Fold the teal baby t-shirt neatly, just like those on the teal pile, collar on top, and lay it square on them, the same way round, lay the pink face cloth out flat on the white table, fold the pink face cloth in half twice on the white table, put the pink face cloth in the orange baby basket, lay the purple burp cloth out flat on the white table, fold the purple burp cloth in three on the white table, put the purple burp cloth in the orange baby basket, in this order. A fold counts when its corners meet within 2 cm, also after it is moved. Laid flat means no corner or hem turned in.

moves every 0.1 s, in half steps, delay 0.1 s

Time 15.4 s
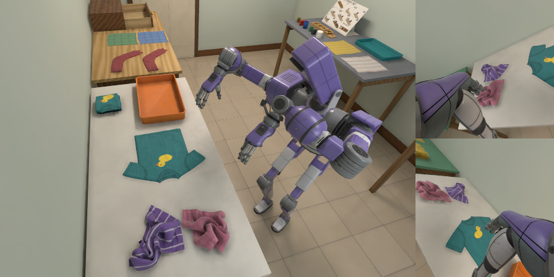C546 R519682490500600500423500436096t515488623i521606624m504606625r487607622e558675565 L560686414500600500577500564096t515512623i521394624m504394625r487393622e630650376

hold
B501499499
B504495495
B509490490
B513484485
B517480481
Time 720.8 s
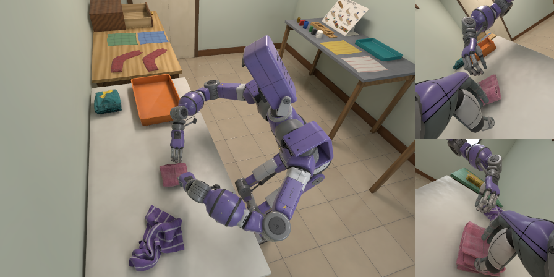C546 R483740449499597475498475403040t515519624i521574625m504574625r488574621e524701544 L497740404492599515543517412030t515476625i521431625m504430625r488431622e574702342

hold
R501502498503496499500 L499502502500502500500
R502506497508490498500 L497504505498504499500
R503508495513482499500 L496506509494508498500
R503510495516478501500 L496506509492510497500
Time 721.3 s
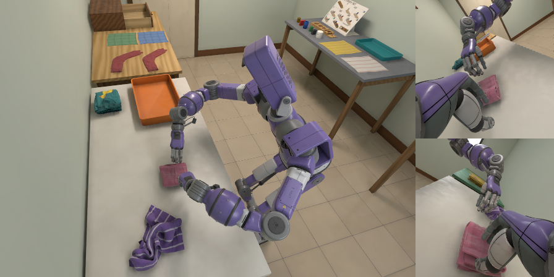C546 R483741448500598478500478402040t515519624i521574625m504574625r488574621e523701542 L496740405493599515542517411030t515476625i521431625m504430625r488431622e573703343

R505512496518476502500e476490468 L494506513492512497500
R503514495518476502500e476488468 L494508513492512497500
R503516495516480501500 L496510514492510497500
R505516496513484502500 L496510514494508498500
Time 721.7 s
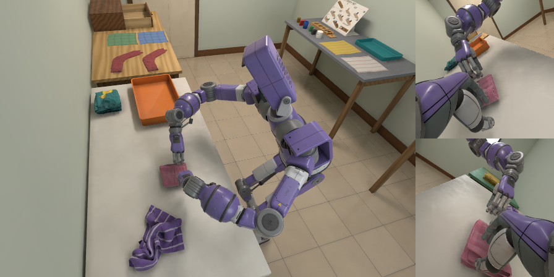C546 R484743448502599490517490402040t515519624i521574625m504574625r488574621e518700536 L496742407496599510535511407030t515476625i521431625m504430625r488431622e568702345

R504516498508490503500 L496510514
R501518498 L497512512498502499500
R500520500 L497512512
R500518500 L497512512
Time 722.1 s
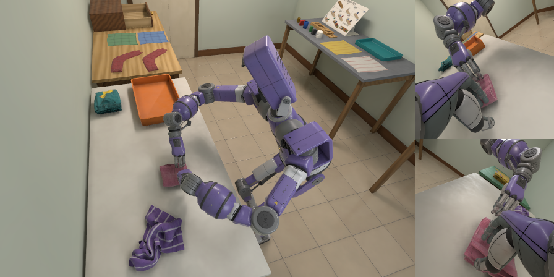C546 R484747448501600496525496403040t515519624i521574625m504574625r488574621e516700532 L495744409497600507532508405030t515476625i521431625m504430625r488431622e565703348

R500516500 L497512512
R501512498 L497512512
R500510500 L497510512
R500508500 L496510514
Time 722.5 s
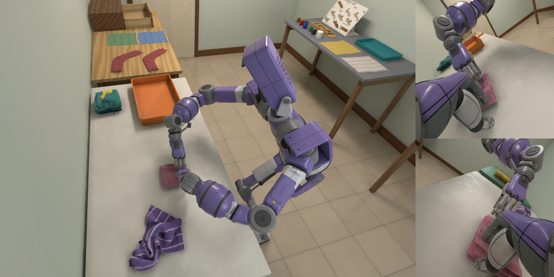C546 R484750447501600496525496403039t515519624i521574625m504574625r488574621e517702532 L494747412498600507532507405030t515476625i521431625m504430625r488431622e564704349

R500506500 L496510514
R500504500 L496510514
L496510514
R500502500m500501500 L497510512
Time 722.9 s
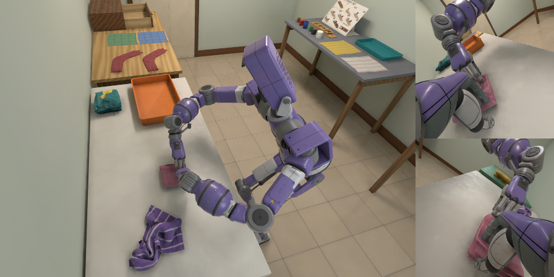C546 R484751447501600496525496403039t515519624i521574625m504574625r488574621e517702532 L493749415498600507532507405030t515476625i521431626m504430625r488431622e563705351

L495510511
L496510509
Ri501500500 L497508508e495498504
L498506506e497494501
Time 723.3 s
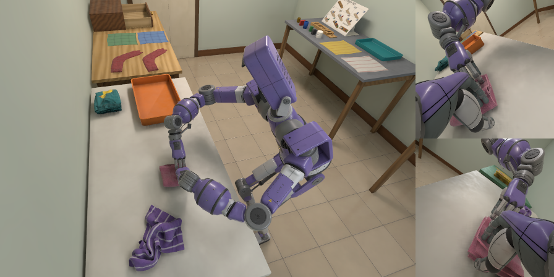C546 R484751447501600496525496403040t515519624i521574625m504574625r488574621e517702532 L492751417497600507532507405030t515476625i521431625m504431625r488431622e561706353

Le497496501
hold
Ri500501500 Lr499499500
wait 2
R499500502i500501501m500501501 Lm501500501
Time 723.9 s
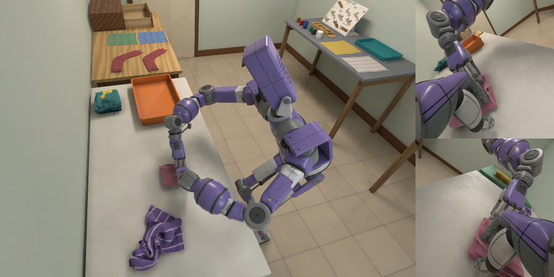C546 R484751447501600496525496403040t515519624i521574625m504574625r488574621e517702532 L492751418497600507532508405030t515476625i521431625m504431625r487430622e561706353

L500504500
R498498503
R499500504 L500504500
R498500506i499500500 Lr501499500
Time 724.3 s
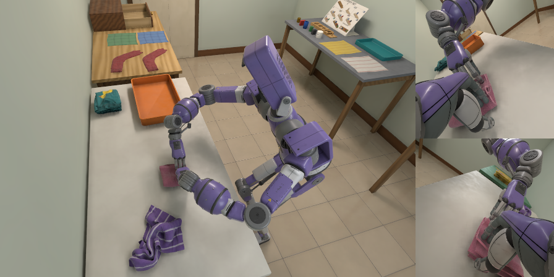C546 R484751448501600496525496403041t515519624i521575626m504575626r488574621e517702532 L492751418497600507532508405029t515476625i521431625m505431626r487430622e561706353

R498502506 Li500499500
R497502505i500499499m500499499 Lm499499500
R496502507
R496500507i500498499
